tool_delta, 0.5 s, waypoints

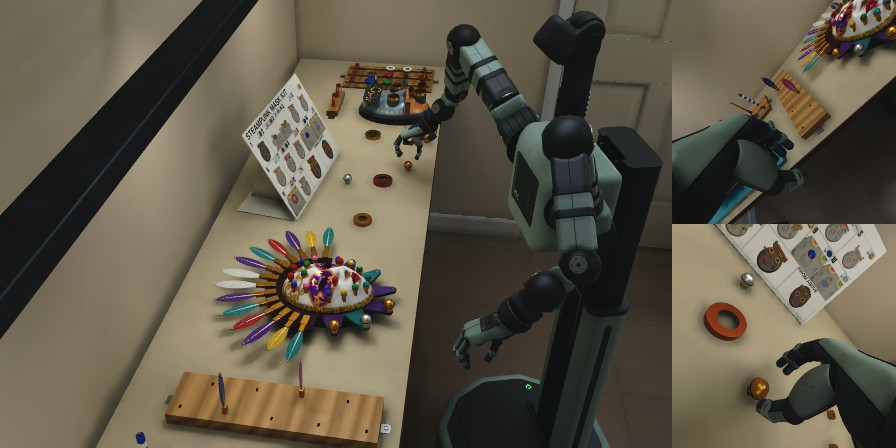R 214 1192 1997, -1 100 0, -90 -1 43, 44, tips 13 11 104, 20 68 105, 5 68 105, -8 34 56. L 251 1009 953, 0 100 -1, 100 0 -7, 27, tips 13 -20 104, 18 -58 105, 3 -59 105, -10 -59 102. Base. Camera 1249, -1 59 81, 100 1 0

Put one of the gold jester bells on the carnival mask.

R500500514500500500494t500504500i500495500m500496500r500500500 L499500500500500500499t500501500i500500500m500500500r500500501 B500500500
